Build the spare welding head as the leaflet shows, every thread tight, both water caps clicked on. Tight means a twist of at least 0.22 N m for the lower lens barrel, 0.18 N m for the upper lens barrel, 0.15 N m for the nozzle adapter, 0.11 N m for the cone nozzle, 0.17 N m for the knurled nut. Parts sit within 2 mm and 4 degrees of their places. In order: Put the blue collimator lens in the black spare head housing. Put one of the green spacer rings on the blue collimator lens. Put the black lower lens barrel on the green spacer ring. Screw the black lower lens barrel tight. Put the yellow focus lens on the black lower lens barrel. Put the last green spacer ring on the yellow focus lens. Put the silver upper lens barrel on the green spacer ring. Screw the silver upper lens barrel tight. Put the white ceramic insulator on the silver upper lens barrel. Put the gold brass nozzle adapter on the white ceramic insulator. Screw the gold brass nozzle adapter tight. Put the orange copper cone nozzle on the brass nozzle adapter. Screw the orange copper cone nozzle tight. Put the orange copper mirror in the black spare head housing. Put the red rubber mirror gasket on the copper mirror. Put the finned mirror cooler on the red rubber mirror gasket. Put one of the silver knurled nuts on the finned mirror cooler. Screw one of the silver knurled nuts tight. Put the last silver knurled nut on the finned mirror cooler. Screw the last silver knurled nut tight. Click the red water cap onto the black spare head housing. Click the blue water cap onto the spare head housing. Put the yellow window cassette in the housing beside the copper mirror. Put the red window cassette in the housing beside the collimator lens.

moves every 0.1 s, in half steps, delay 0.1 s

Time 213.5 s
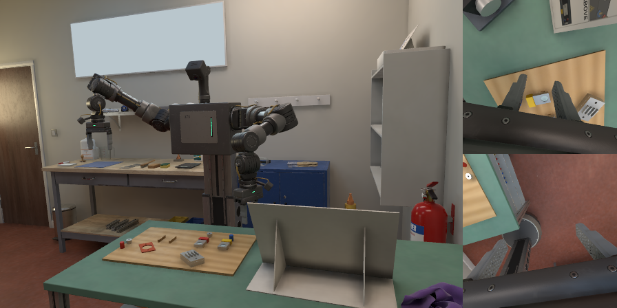C508 R338545658500600500408500538110e322465716 L507607557500600500428500431042e549513597

L371518541501514502500
L371520536501514502500
L370518532500514500500
L370518527500514500500
L368518524500512500500
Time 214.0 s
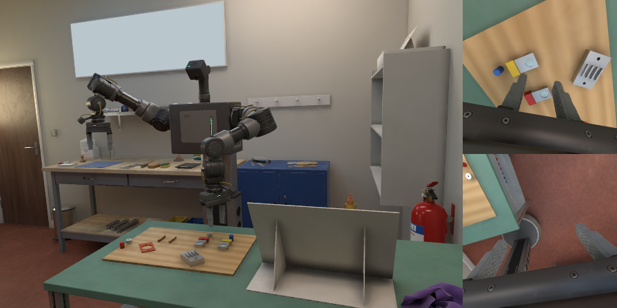C508 R338545658500600500408500538110e322464716 L476612566501600500420500440042e527516592

L368518521500512500500
L370518520500512500500e372514516
L368518517498512501500
L371518515498510501500
L380516514498508501500
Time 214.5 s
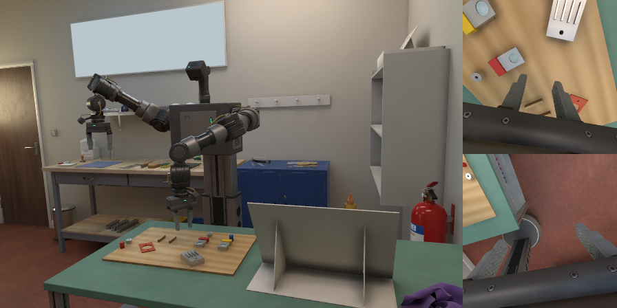C508 R338545658500600500408500538110e322465716 L444616571500600500414500448042e496521595

L395514511500508500500
L421510506
L441510505498504501500
L465508501
L483504499
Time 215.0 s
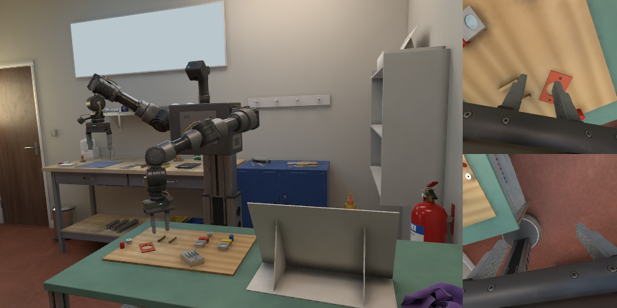C508 R338545658500600500408500538110e322465716 L423620573500600500412500453042e470527606

hold
hold
hold
hold
hold
hold
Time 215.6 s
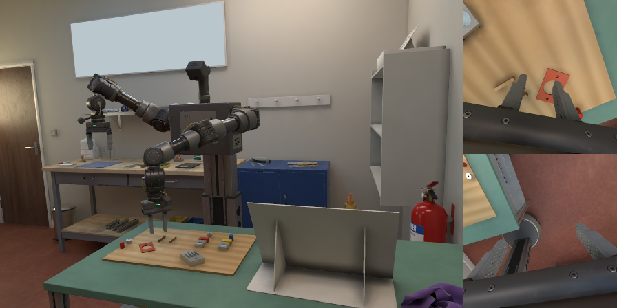C508 R338545658500600500408500538110e322465716 L421620573500600499412500453042e467528608

L502500499
hold
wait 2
B500500495
B500500482
B500500468
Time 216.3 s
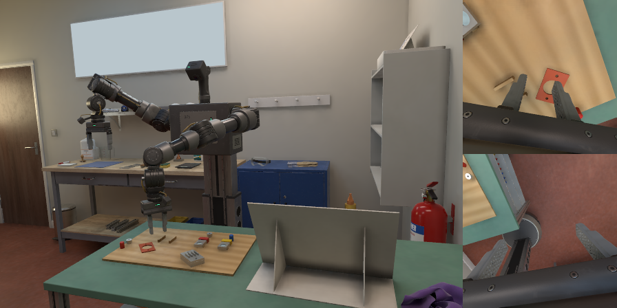C508 R338545659500600500408500539110e322465717 L420620573500600500411500454042e467528608

R496500505 L495498503 B500500464
B500500474
R499500503 L499500503
hold
hold
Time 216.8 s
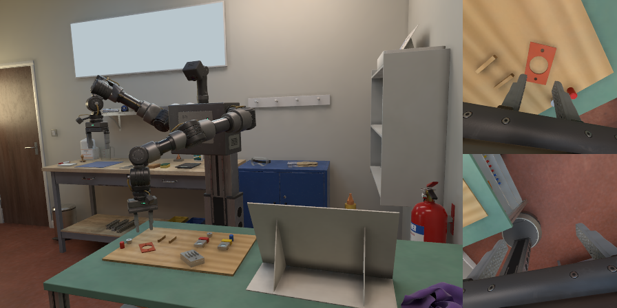C508 R331545671501600500412501547110e321465730 L406620579500600499408500461042e455528609

R506498494
L500498500
hold
hold
hold
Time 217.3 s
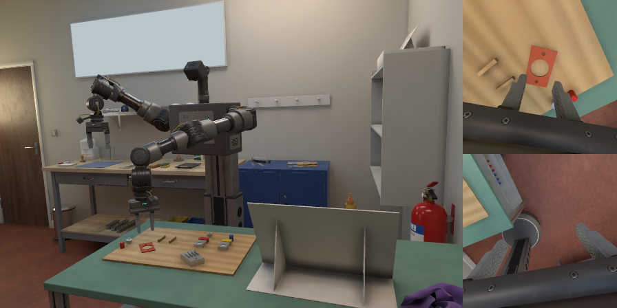C508 R332545670500600500411500546110e321465729 L407620578500600499408500461042e456528609

hold
L503510498500500500504
L502522499500500500526
L501542502
L500554500
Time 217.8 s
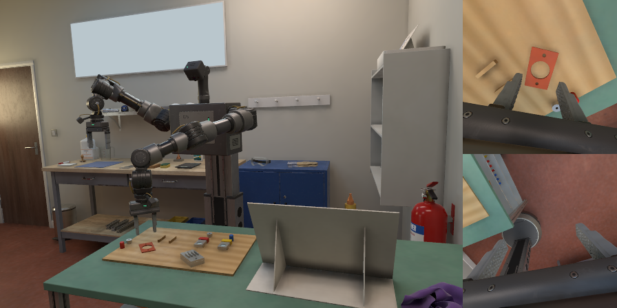C508 R332545670500600500411500546110e321465729 L408623578500600500408500461063e456529609

L500554500
L500540500
L500522500
hold
hold
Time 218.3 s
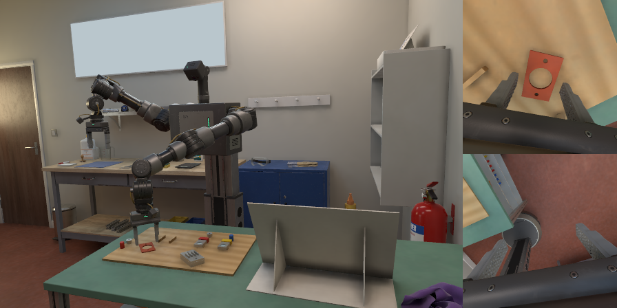C508 R332545670500600500411500546110e321465729 L408632578500600500408500461068e452538615

hold
hold
L501510497
L499520498
L500526500
L499522503
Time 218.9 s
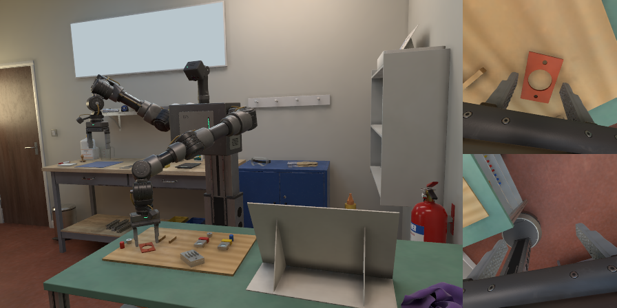C508 R332545670500600500411500546110e321465729 L408634577500600500408500461068e451540617

L500514500
hold
hold
L500500500500502500481
hold
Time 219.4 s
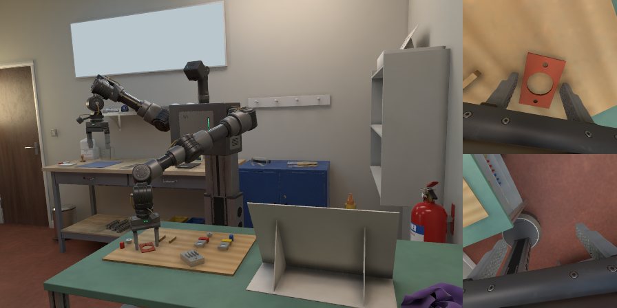C508 R332545670500600500411500546110e321465729 L408637578500600500408500461068e449544620

L500500500500500500500
hold
hold
hold
L500500500500500500495
hold
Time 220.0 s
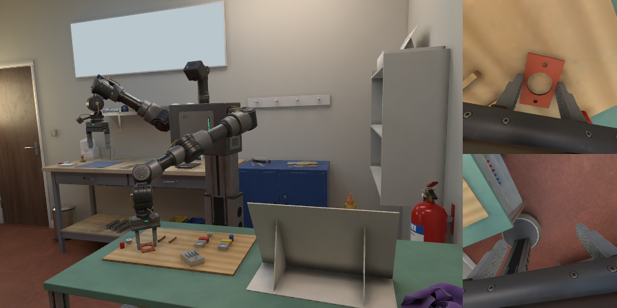C508 R332545670500600500411500546110e321465729 L408637578500600500408500461052e449544620

hold
hold
L506484498500498500490
L514466500500494500500
L534444497500490500500
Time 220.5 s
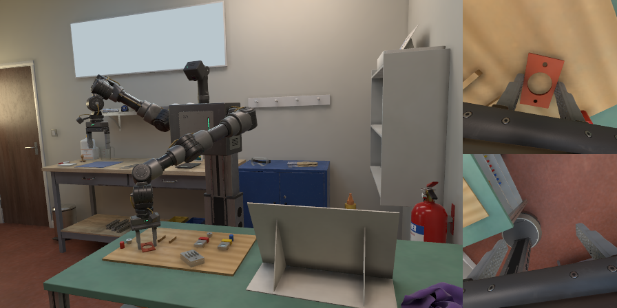C508 R332545670500600500411500546110e321465729 L408636577500600499408500461050e449543619

L554434496500488500500
L582426490501486502500
L605430489501482502490e639442409
L624440489503476501500e646442427
L629450490502474499500e637440447
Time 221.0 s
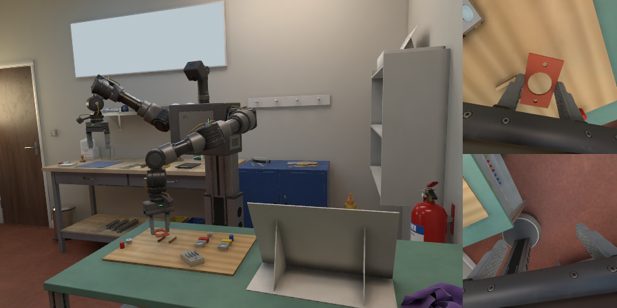C508 R332545669500600500411500546110e321465729 L425620575499600498414498450048e475529597

L634458489503472498500e635448462
L635464491503472498500
L637468490502470499500e631462481
L638472489502468499500e629460490
L638472489502468499500e629464500
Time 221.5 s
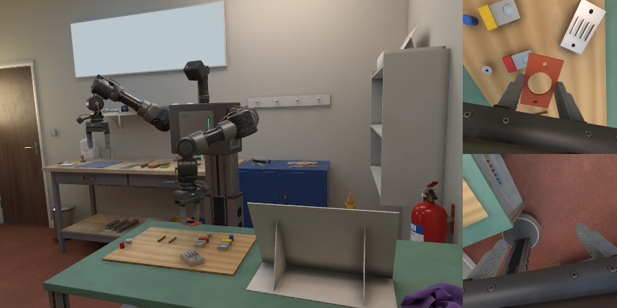C508 R332545670500600500411500546110e321465729 L457610572500600498428499431048e508518588

L635474488503468501500e626480511
L635478488502468499500e628486517
L637478487502468499500e622486526
L637480487502468499500
L635480488500468500500
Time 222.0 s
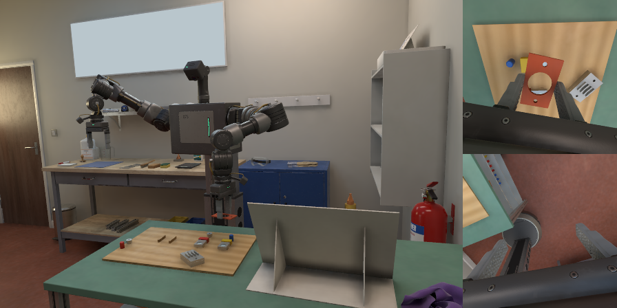C508 R332545670500600500411500546110e321465729 L490604569500600499449499414048e539512590

L635482488500468500500
L635482488500468500500
L634484486502470499500
L634484486500472500500e583496554
L634488486500472500500
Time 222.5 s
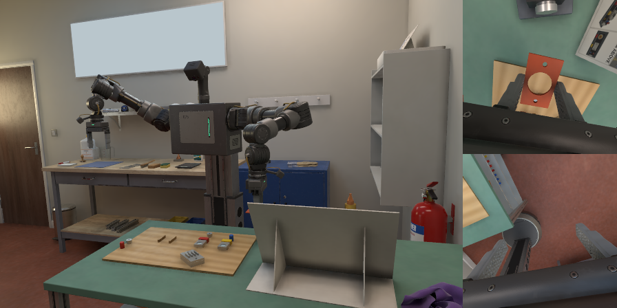C508 R332545670500600500411500546110e321465730 L523600566499600500473500404048e565512601

L635490488499474498500
L635494488501474497500
L634500486499476498500
L623510487500480500500
L608520489500484500500
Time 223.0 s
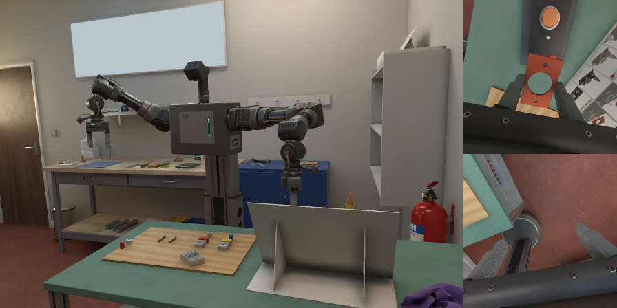C508 R332545670500600500411500546110e321465730 L556599563499600500495499400048e581513614

L577526493499488498500
L544530495499492498500
L519524497
hold
hold
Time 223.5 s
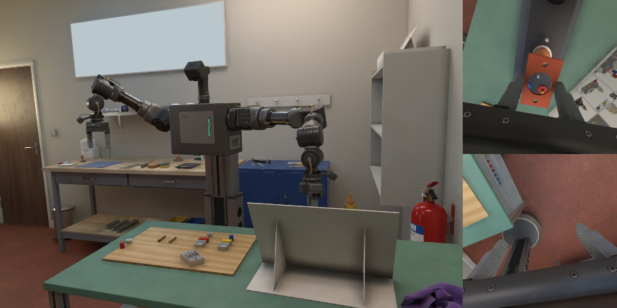C508 R332545670500600500411500546110e321465730 L570605561500600500502500400048e584516617

hold
hold
L511500502
L524504504
L537510505
L538516504
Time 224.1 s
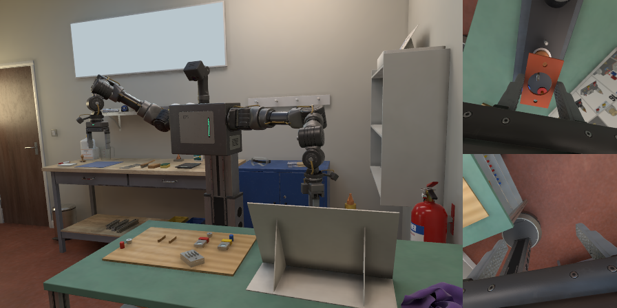C508 R332545670500600500411500546110e321465730 L572605561500600500502500400048e585516617

L528522503
L513522501
L503516501
hold
hold
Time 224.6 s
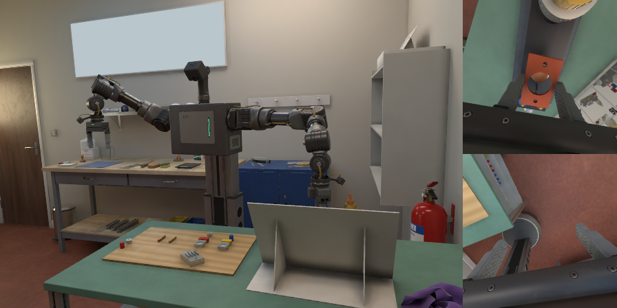C508 R332545670500600500411500546110e321465730 L578609562500600500502500400048e585517618

hold
hold
L500502500
L500506500
L500510500
L500512500
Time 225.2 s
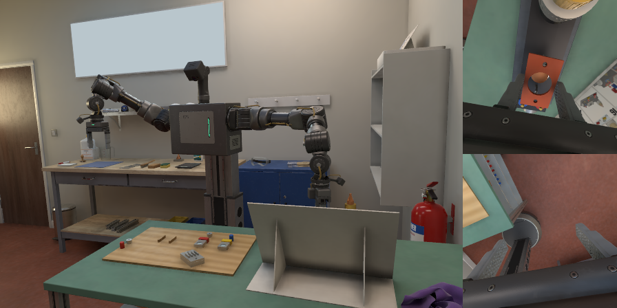C508 R332545670500600500411500546110e321465730 L578610562500600500502500400048e585518618

L500512500e497496495
L500512500
L500514500
L500514500500498500500
L500512500
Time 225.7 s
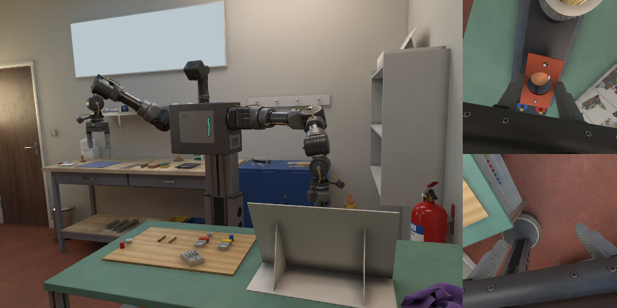C508 R332545670500600500411500546110e321465729 L577613562500600500502500400049e584517617

L501512502
L501512502
L500512500
L500512500
L500514500
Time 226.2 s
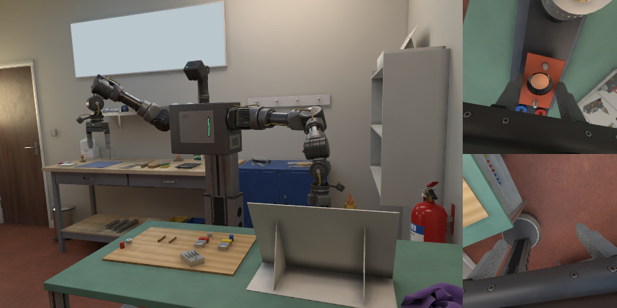C508 R332545670500600500411500546110e321465729 L577616562500600499503499400052e584518616

L500514500
L500512500
L500512500
L500510500
L500506500
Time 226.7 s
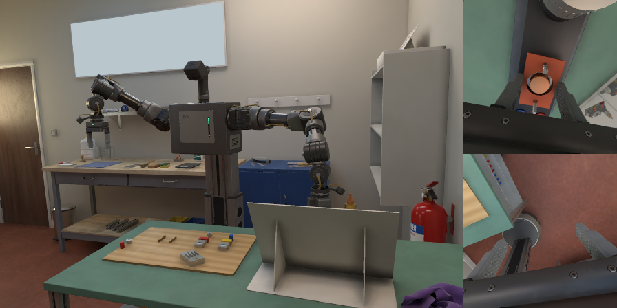C508 R332545670500600500411500546110e321465729 L577619562500600499503499400053e583520616

L500502500
L500502500
L500506500
L500510500
L500512500
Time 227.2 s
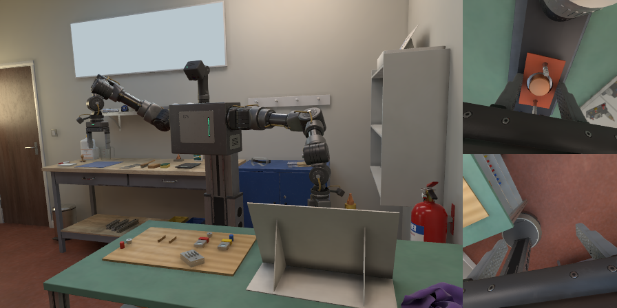C508 R332545670500600500411500546110e321465729 L577621562500600499503499400053e583520615

hold
hold
L500500500500500500511
hold
hold
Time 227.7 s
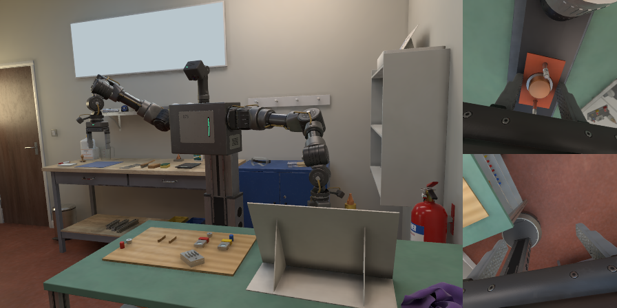C508 R332545670500600500411500546110e321465729 L577622562500600500503500400053e582521615

hold
hold
L498488501500502500500
L496472501
L469456496500508500500
L437450491500514500500
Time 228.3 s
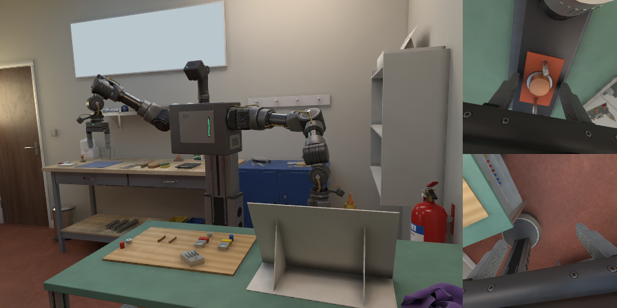C508 R332545670500600500411500546110e321465729 L577620562500600500502500400064e583520615

L399456485500520500500
L380468480500524500500
L370482480500528500500e448484453
L367490479500530500503e434486450
L366496482500532500500e429490446
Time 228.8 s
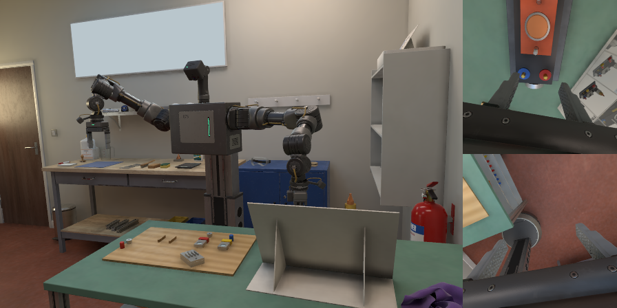C508 R332545670500600500411500546110e321465729 L554611558500600499485499401064e577516610

L368500484500532500500e420494447
L369502483500534500500
L367504479500534500500
L368506481500534500500
L366508482501536502500
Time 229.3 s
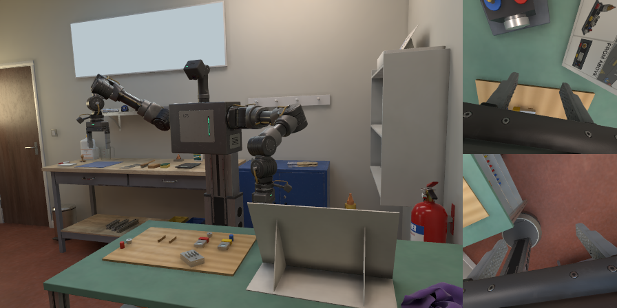C508 R332545670500600500411500546110e321464729 L522611554500600499459499409067e556515597

L368510481501536502500
L370512480500534500500
L368514481500532500500
L368516481500532500500
L368522481500530500500e360518494
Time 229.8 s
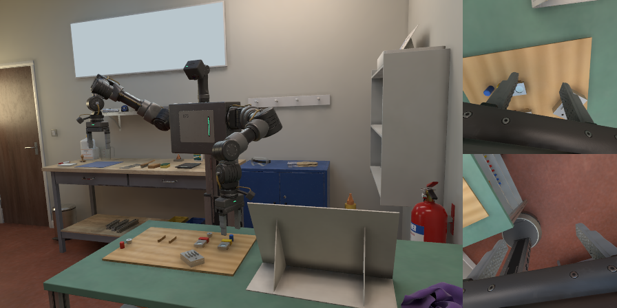C508 R332545670500600500411500546110e321464729 L490613549500600500434500425067e529517588

L375530481497526499500e358522502
L391536483497522499500e368534514
L412542486498518501500
L442546492500514500500
L471540495500508500500
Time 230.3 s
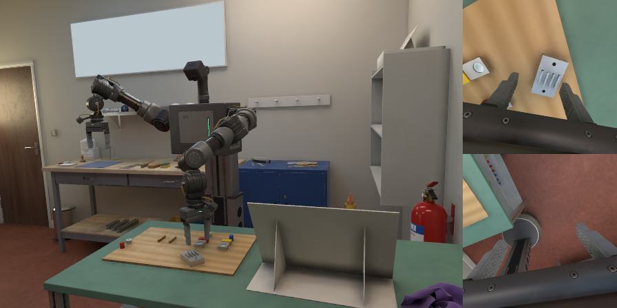C508 R332545670500600500411500546110e321465729 L461621545500600500420500440067e495525590

L489526498498504501500
hold
hold
hold
hold
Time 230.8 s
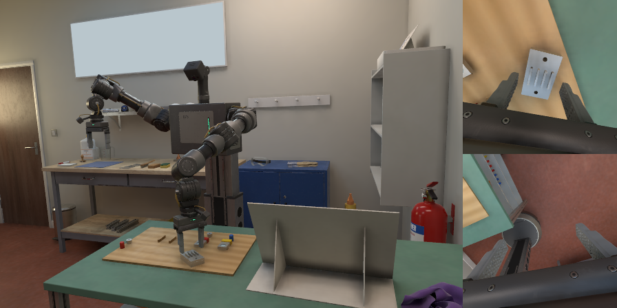C508 R332545670500600500411500546110e321465729 L457627544500600500417500444067e488530592

L499518498500502500500
L499538498
L500548500
L502540499
L502526499
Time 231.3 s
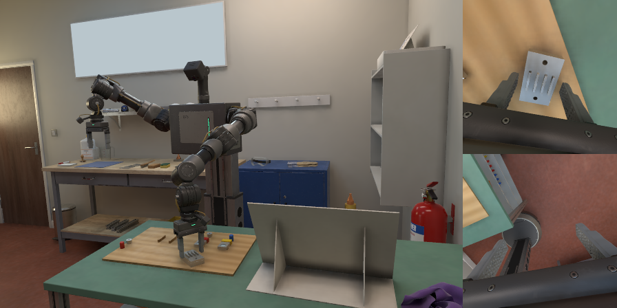C508 R332545670500600500411500546110e321465730 L457632544500600500417500444067e485536594

hold
hold
L500498500500500500460
L500498500500500500460
L500500500500500500460
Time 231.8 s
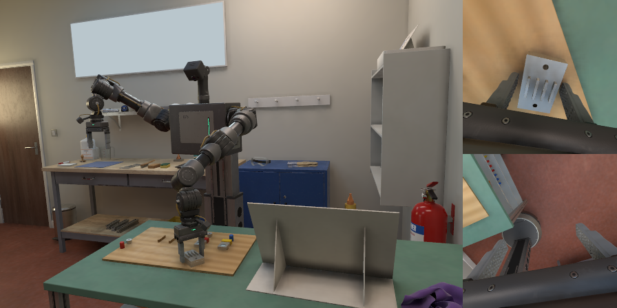C508 R332545670500600500411500546110e321465729 L457635544500600500417500445067e483539596

L500500500500500500460
L500500500500500500490
L500500500500500500490
L500500500500500500490
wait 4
L514490503500498500500
L531480504500494500500
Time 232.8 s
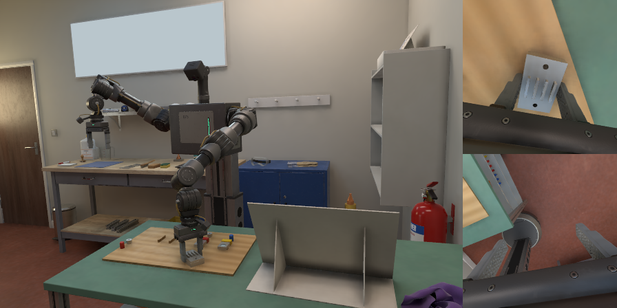C508 R332545670500600500411500546110e321465729 L457635544500600500417500445054e483539596

L560466508500488500500
L587456513500484500500
L609452517500478500500
L620452520501474502500
L624454522501472502500
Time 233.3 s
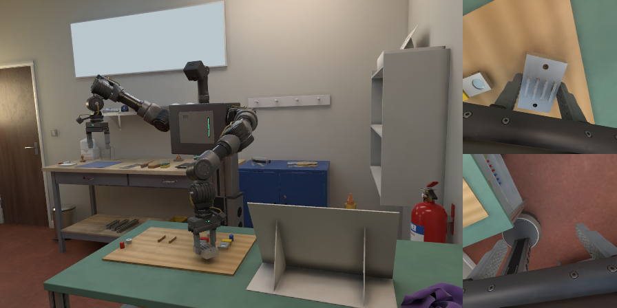C508 R332545669500600500411500546110e321465729 L472628546500600499423500436054e507529588

L626456521503470501500e634462508
L622458518502468499500e619462518
L625460519502466499500e615470523
L623458520500464500500e615472530
L625460519500464500500
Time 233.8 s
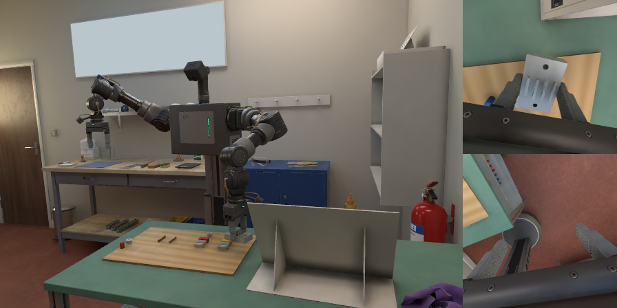C508 R332545670500600500411500546110e321465730 L503618551500600499442500418054e540520590

L626462521500464500500
L625462519500466500500
L625464519500466500500
L626464521500466500500
L627468520502466499500
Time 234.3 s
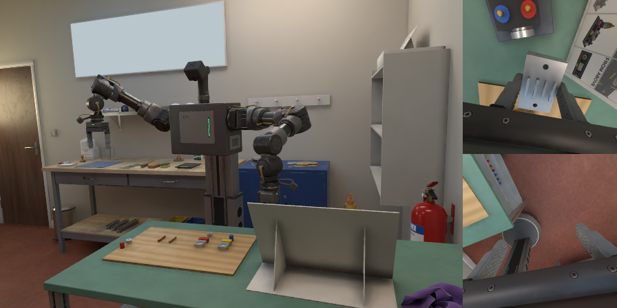C508 R332545670500600500411500546110e321465730 L533609555500600499469499405054e565515602

L627472520502468499500
L626478518500472500500
L623486520500474500500
L607500518500480500500
L588512514500484500500
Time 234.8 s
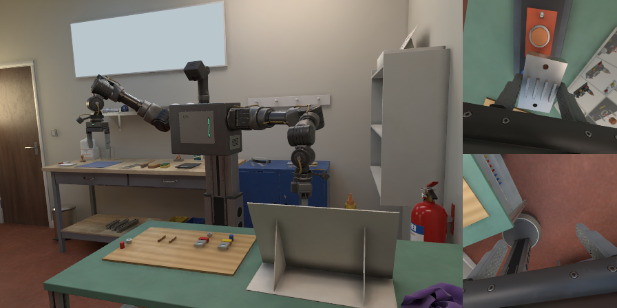C508 R332545670500600500411500546110e321465730 L564603560500600500494500400054e582515615

L556522509499488498500
L527524504
L508516502
L503506501500498500500
hold
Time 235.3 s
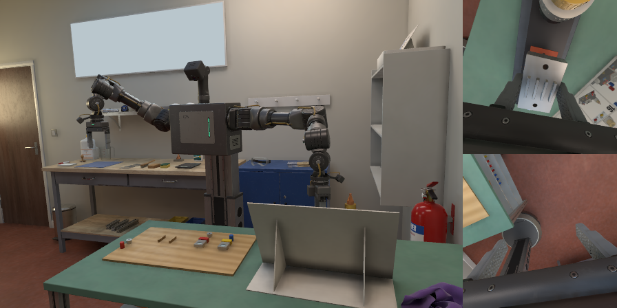C508 R332545670500600500411500546110e321465730 L577608562500600499503499400054e586517619

hold
hold
L500502500
L498506501
L498510501
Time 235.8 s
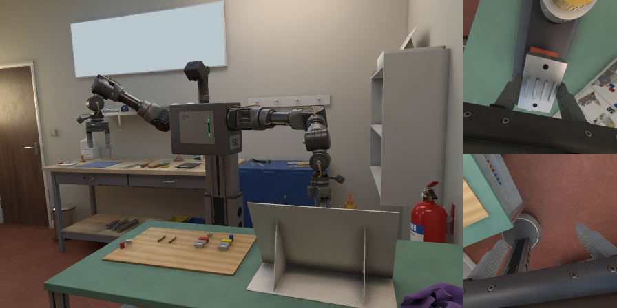C508 R332545670500600500411500546110e321465730 L577608562500600500504500400054e586517618

Re500500500 L498510501e495496496
L500510500
L500510500
L500512500
L501510502
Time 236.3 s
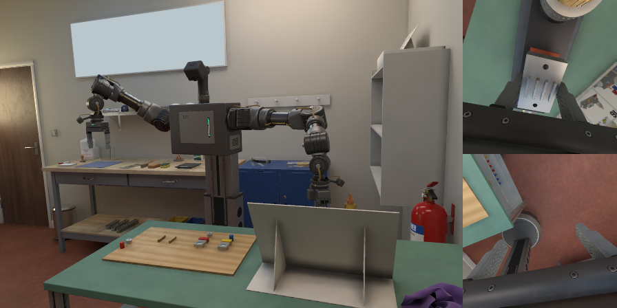C508 R332545670500600500411500546110e321465729 L577611562500600500504500400054e585517618

L500510500
L499510503
L499510503
L500510500
L500510500
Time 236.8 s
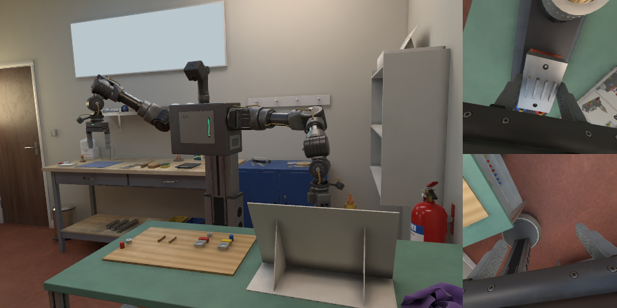C508 R332545670500600500411500546110e321465729 L577614562500600499504499400054e584518617

L500512500
L501510502
L500510500
L501510502
L501508502
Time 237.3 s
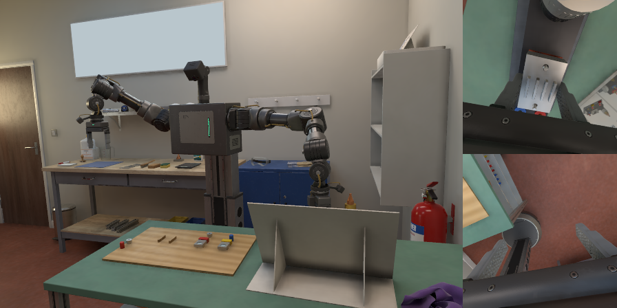C508 R332545670500600500411500546110e321465730 L577617562500600499504499400054e584519616

L500504500
hold
L500502500
L500502500
L500504500
hold
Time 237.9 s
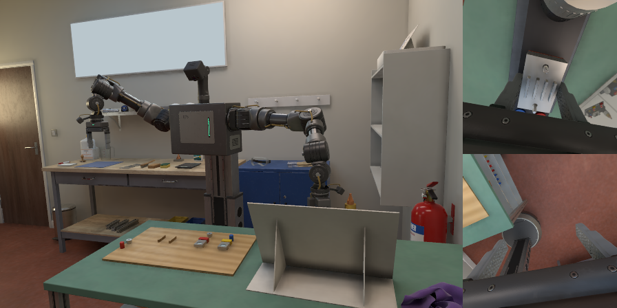C508 R332545670500600500411500546110e321465729 L577619562500600499504499400054e583520616

hold
hold
L501500502
L501496502
L501494502
hold
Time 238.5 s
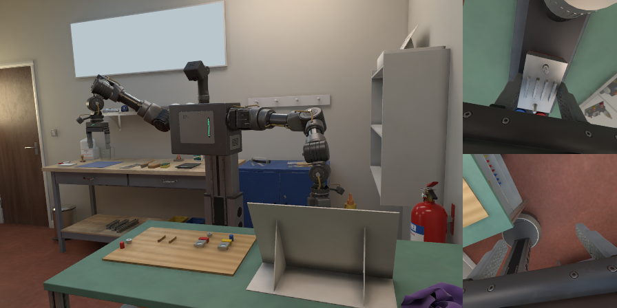C508 R332545670500600500411500546110e321465729 L577619562500600499504499400054e583520616

L500498500
hold
L500502500
hold
L501502502
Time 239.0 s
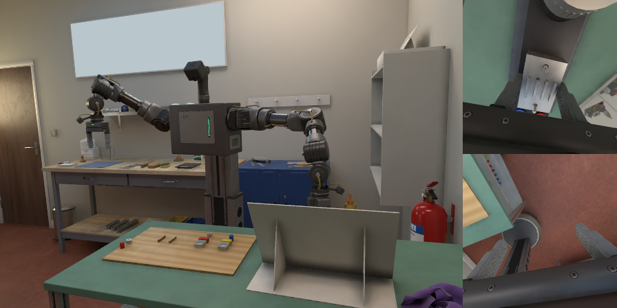C508 R332545670500600500411500546110e321465730 L577619562500600499504499400054e583520616

L501502502
L501504502
hold
hold
hold
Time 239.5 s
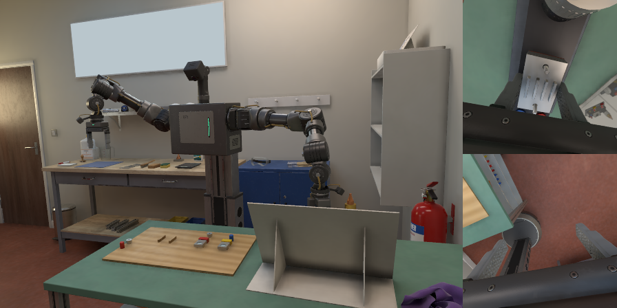C508 R332545670500600500411500546110e321465729 L577619562500600499504499400054e583520616

hold
L500498500
hold
hold
hold
L500500500500500500510
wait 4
